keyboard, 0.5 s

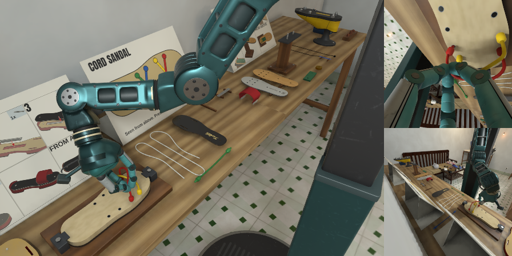R -170 564 489, 38 92 5, 2 -7 100, 0, tips 0 -5 153, 7 4 155, -8 5 154. Base. Camera 669, -1 62 79, 100 1 0

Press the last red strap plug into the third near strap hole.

> thumb 0 -18 5 index 21 12 10 middle -21 11 9
